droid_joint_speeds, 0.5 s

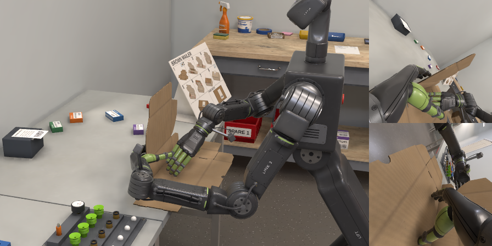R joints 40 31 -63 111 39 -53 -27, 448 0 863, 49 1 -87, 6 100 5, 96, tips 12 -16 121, 20 106 124, 4 106 125, -13 107 122, -28 104 102. L joints 23 13 12 76 95 -90 17, 488 151 982, -37 -93 2, -93 37 9, 96, tips 15 12 123, 21 -98 126, 4 -106 125, -12 -107 122, -28 -105 102. Torso joints 450. Base. Camera -28 1659 1704, 25 -90 -36, -96 -27 1

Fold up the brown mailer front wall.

[0.00, 0.00, 0.00, 0.00, 0.00, 0.00, 0.00, 0.06, -0.002, 0.001, 0.000, 0.002, -0.001, 0.000, 0.000, 0.000, 0.000, 0.000, 0.000, 0.000, 0.000, 0.000, 0.000, -0.01, 0.03, -0.07, -0.09, 0.19, -0.17, -0.59, 0.00, 0.000, 0.000, 0.000, 0.000, 0.000, 0.000, 0.000, 0.000, 0.000, 0.000, 0.000, 0.000, 0.000, 0.000, 0.000, 0.001, 0.000, 0.000, 0.000]
